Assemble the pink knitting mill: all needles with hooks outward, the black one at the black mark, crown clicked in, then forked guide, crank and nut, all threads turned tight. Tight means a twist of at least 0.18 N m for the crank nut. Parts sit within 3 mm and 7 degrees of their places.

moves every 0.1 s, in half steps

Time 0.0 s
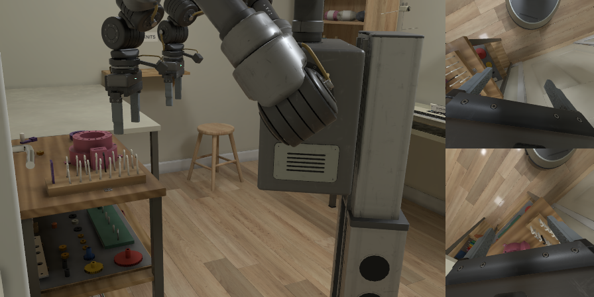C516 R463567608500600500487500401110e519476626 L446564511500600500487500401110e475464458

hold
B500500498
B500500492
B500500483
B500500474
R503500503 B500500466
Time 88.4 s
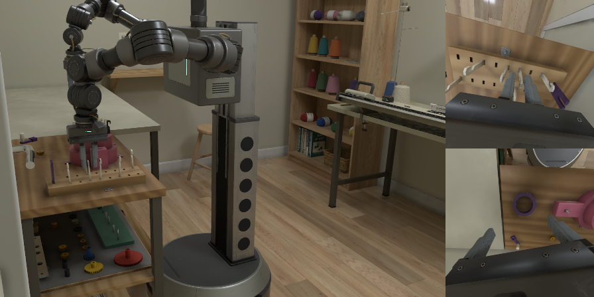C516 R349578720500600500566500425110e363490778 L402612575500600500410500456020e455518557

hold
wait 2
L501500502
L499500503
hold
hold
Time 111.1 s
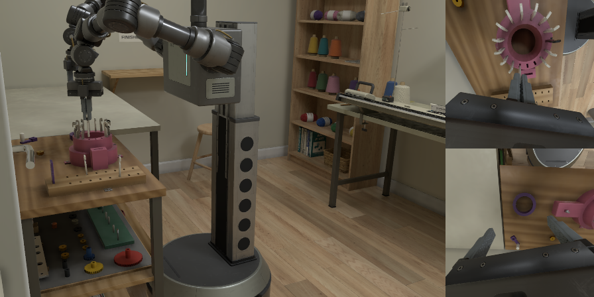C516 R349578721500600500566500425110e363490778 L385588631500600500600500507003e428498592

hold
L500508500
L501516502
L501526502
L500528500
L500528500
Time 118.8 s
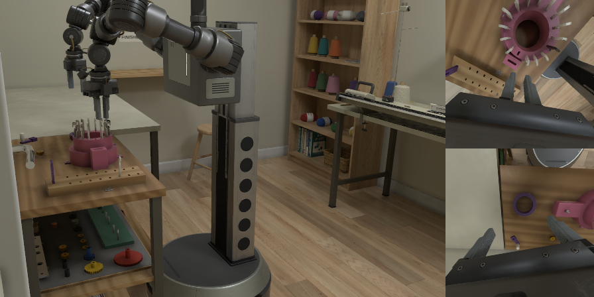C516 R349578721500600500566500425110e363490778 L400587627499600500570500571020e436497581

L555520395499522498500e572506421
L557522394499524498500e578512421
L555522395500524500500e584516426
L555522395500522500500
L554528399500522500500
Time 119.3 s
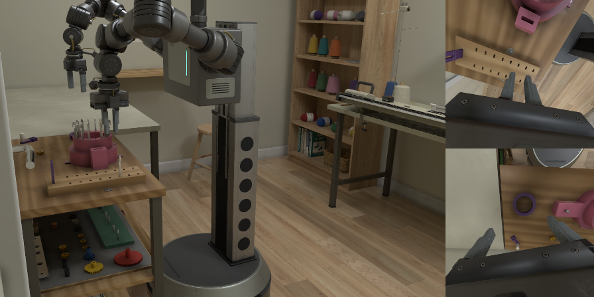C516 R349578721500600500566500425110e363490778 L413592602500600500582500557020e457500561

L549538409499520498500
L533550437497516499500
L517558467498510501500
L505560490
L501556497500502500500
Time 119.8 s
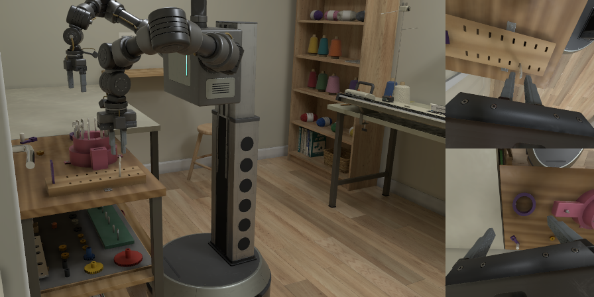C516 R349578720500600500566500425110e363490778 L422604585500600500589500545020e466510552

L500544500e487522500
L500530500
L500514500
hold
hold
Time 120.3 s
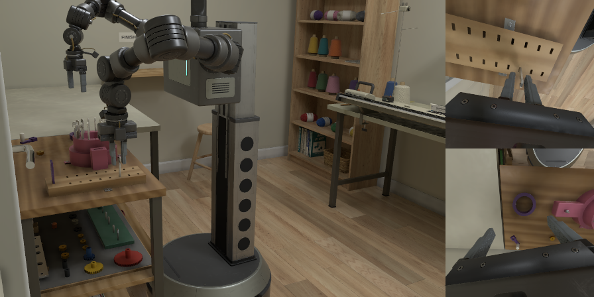C516 R349578720500600500566500425110e363490778 L422613585500600500590500544020e464514552

hold
hold
L500500500500500500480
hold
hold
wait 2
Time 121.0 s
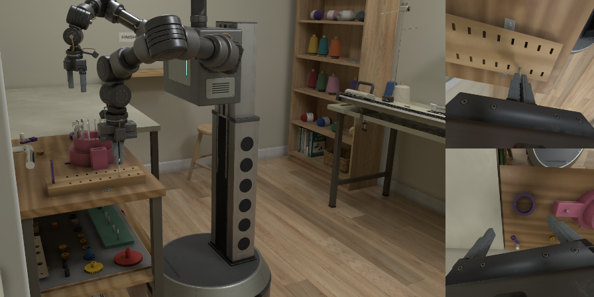C516 R349578720500600500566500425110e363490778 L422613585500600500590500544003e464514552

hold
R501500497500500500460 L500496500
R508506485500498500460 L500482500
R515518474500494500460 L501462502
R512558477500486500460 L499432503
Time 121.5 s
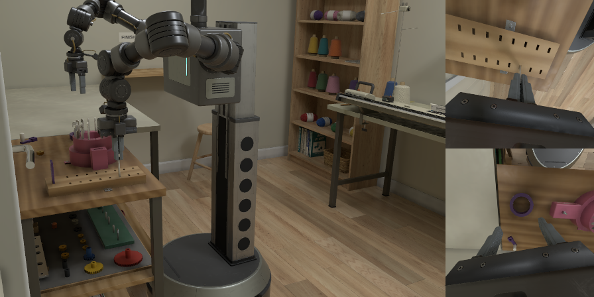C516 R351581717500600500569500427068e362490775 L422607585500600500590500544003e465512552

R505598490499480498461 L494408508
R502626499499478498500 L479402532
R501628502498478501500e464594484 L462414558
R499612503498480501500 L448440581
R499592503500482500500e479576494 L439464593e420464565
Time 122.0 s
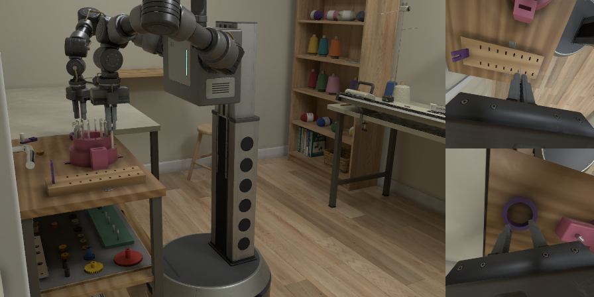C516 R352608716500600500580500440036e353510770 L415587595500600500590500544003e461498560

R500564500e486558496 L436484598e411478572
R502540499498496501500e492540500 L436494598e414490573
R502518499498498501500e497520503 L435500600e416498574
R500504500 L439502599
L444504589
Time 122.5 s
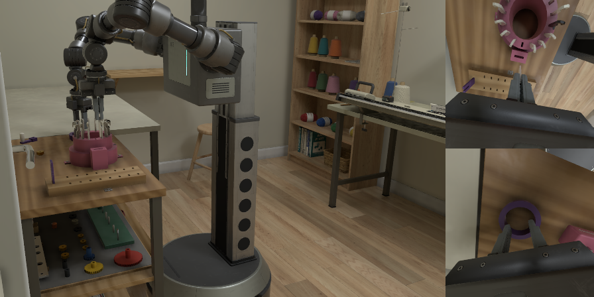C516 R352618716500600500583500445036e351519769 L397586624500600500590500544003e438495579

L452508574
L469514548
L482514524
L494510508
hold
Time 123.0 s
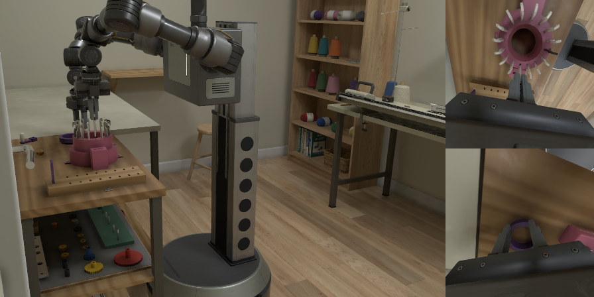C516 R352618716500600500583500445036e351519770 L391589633500600500590500544003e429498590

hold
hold
R493488490
R484480476
R469486455
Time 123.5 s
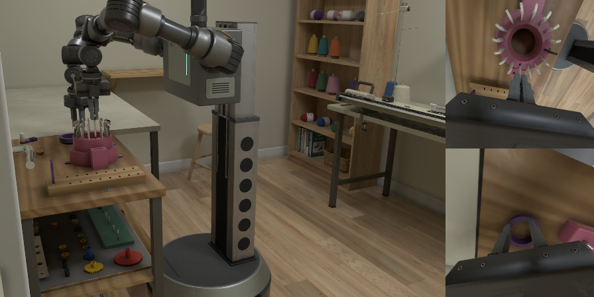C516 R350616714500600500583499445036e351517768 L391588633500600500590500544003e430498589

R462498445
R470510457
R485518479
R496514495
hold
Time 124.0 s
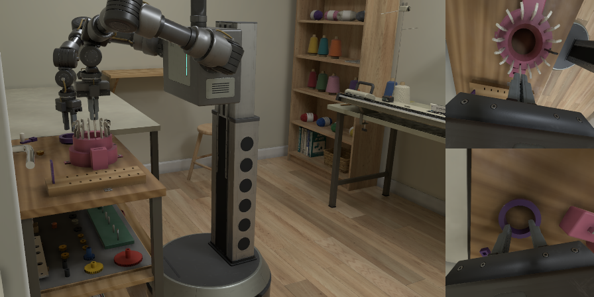C516 R344618706501600500583499445036e349519759 L391588633500600500590500544003e430498589

hold
hold
hold
hold
R500514500 L501508502
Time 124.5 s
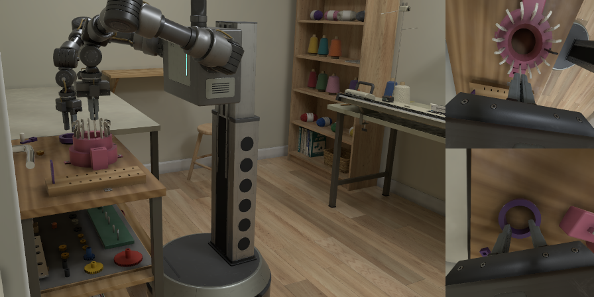C516 R344618706500600500583500445036e349519759 L391589633500600500590500544003e430498589

R500530500 L501516502
R500544500 L500524500
R500544500 L497526499
R502536499e498518488 L500526500
R502526499501500502518 L502522499
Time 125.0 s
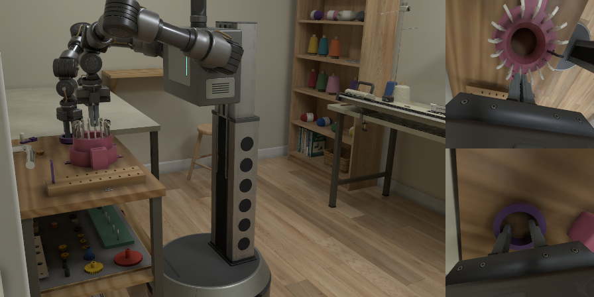C516 R344628706500600500583500445036e349525757 L391595633500600500590500544003e428502589

L502514499
R500502500
hold
hold
hold
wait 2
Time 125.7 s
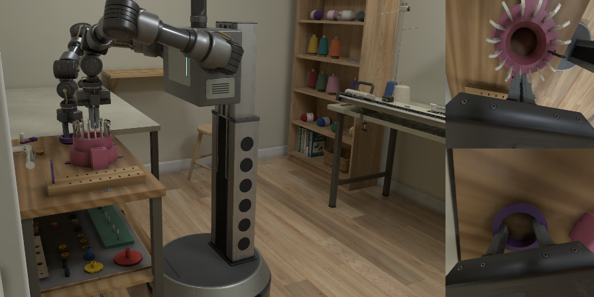C516 R344629706500600500583500445052e349526757 L391596633500600500590500544003e428503589

R500500500 L500500500500500500510
L500500500500500500507
hold
hold
L500490500
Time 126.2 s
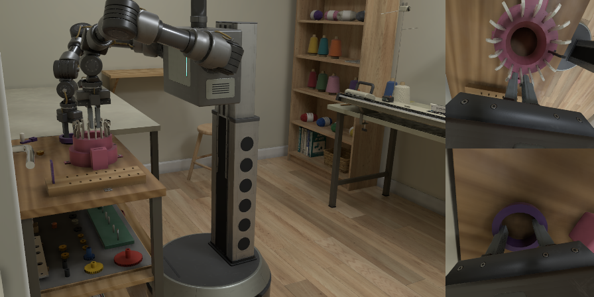C516 R344629706500600500583500445052e349526757 L391596633500600500590500544010e428503589

L501472502
R500490500 L497456490500490500500
R500472500 L493448471500472500500
R505440494 L489458453500452500512
R510408484 L487480445500434500500e519482481
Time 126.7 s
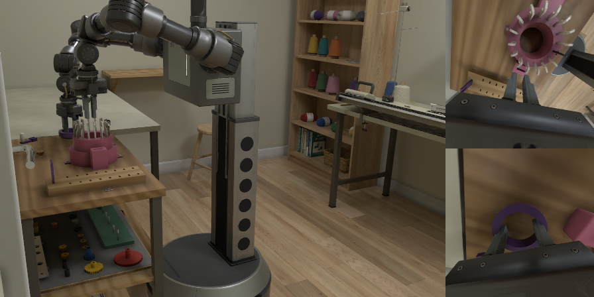C516 R345621705500600500583500445052e349522758 L389586626500600500576500565020e432498587

R520390471 L489502445500424500500e516488484
R531390452 L487508445500422500500e513500481
R545404436 L486510443500422500500
R557420419 L486508442500422500500
R563440407e519456412 L486510443500422500500e509516481
